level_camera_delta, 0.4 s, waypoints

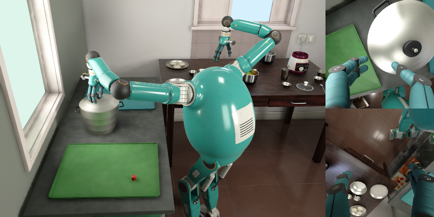R 416 715 1913, 0 100 0, -74 0 -67, 126, tips 0 -75 146, 12 74 147, -12 74 147. L -348 797 1463, 0 100 -2, 34 2 94, 52, tips 0 35 145, 12 -34 146, -12 -35 146. Base. Camera 1046, 1 51 86, 100 -2 0

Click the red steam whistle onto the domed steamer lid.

R500500500 L497567368498501501501t500500500i500500500m500500500 B500500500
